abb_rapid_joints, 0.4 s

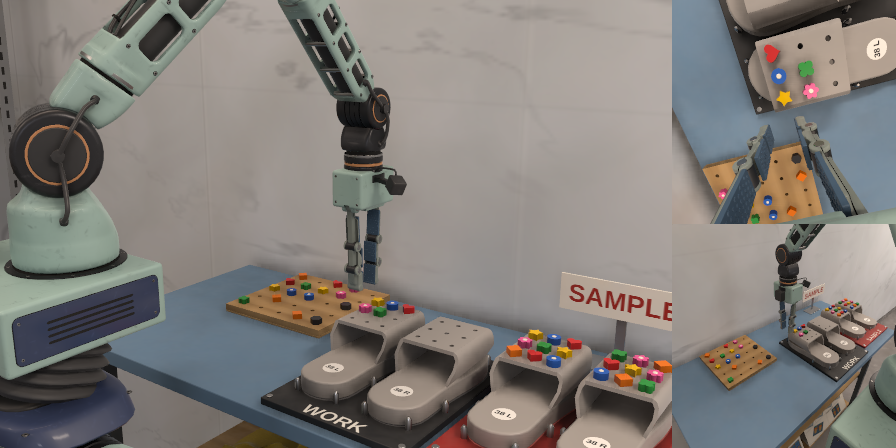R joints 31 38 20 104 -20 41 90, 501 -128 130, -1 -1 -100, -100 -1 1, 32. Torso joints 417. Base. Camera -497 -849 536, 76 60 -25, 61 -79 -1
MoveAbsJ [30.8,38.4,20.4,104.3,-19.9,41.1,90.2], vmax, fine, tool0;
g_MoveTo 32.1;
Set_torso [417.0];
Set_base [0.0,0.0,0.0];

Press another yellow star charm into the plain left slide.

MoveAbsJ [18.0,45.1,18.7,94.3,-19.4,44.2,99.1], vmax, fine, tool0;
Set_base [0.1,0.0,0.0];
